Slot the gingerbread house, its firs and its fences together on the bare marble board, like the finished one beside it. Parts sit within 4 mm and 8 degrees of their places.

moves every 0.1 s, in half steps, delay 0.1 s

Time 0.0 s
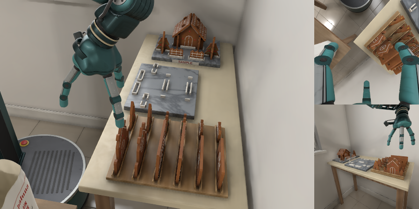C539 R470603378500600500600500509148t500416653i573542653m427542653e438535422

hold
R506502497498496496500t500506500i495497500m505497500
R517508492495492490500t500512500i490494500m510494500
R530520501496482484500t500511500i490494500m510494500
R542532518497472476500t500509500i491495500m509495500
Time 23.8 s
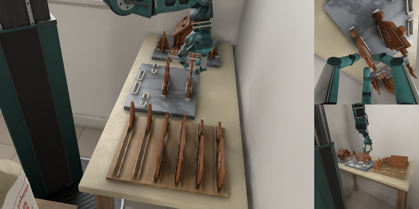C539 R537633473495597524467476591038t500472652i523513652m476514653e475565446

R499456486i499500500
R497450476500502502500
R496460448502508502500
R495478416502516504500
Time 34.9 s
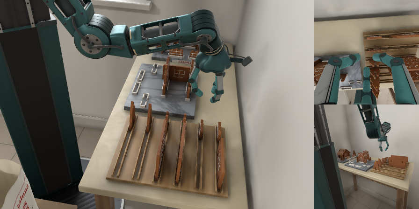C539 R544629417504600502421504439036t500474653i523513652m477513652e463581413

R517520359527594505500
R511522362523588504500
R506522369521578504500
R500526391514556502500
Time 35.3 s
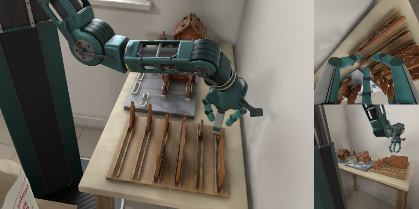C539 R547633389507598517400507499036t500474653i523513652m477513652e463579401

R499532418508534501500
R499534456502516502500
R500530482500508500500
R500518498
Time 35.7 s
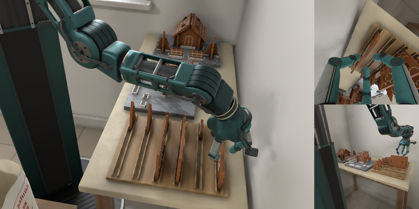C539 R547639377509598520401505516036t500474653i523513652m477513652e465577396

hold
hold
hold
R500514504t500503500i498499500m502499500
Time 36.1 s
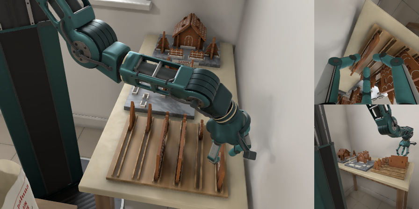C539 R547641377509598520402506516036t500474653i523513652m477513652e465577396

R501528506500498502500t500506500i496498500m504498500
R501532506i496498500
R502524504t500506500i496498500m504498500
R500514504t500506500i496498500m504498500
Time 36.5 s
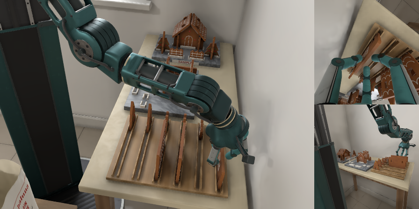C539 R547646378508598520401505516027t500479653i520511652m480511652e466576396

R500506502t500506500i496498500m504498500
Rt500506500i496497500m504498500
Rt500506500i496497500m504498500
Rt500501500i495497500m504498500
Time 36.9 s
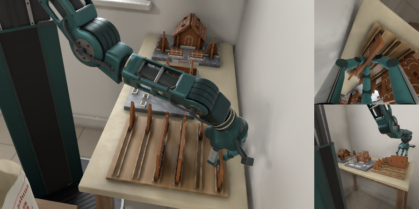C539 R547647379508598520401505516017t500486653i515509653m484509653e466576396

Ri500500499m505497500
Ri500500499m505497499
Rt500506498i495497498m504498498
Rt500513494i486492493m511494493
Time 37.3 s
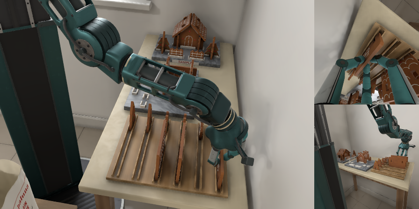C539 R547647379508598520401505516013t500486653i514508652m488507653e466576396

R500498500t500518490i480488488m518490488
R500484500t500520489i480488487m520488486
R498466502m518490488
R496446519t500520489i484490489m515491490
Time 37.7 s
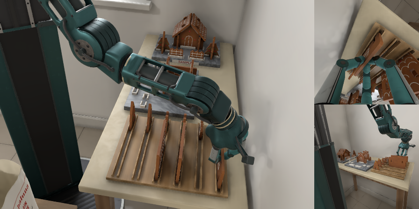C539 R547645379508598520401505516005t500486653i508505650m492505650e466576396

R492436541500494500500
R486442580500474500500i483490488m516491488
R480456613500452502500
R474470632500428502500
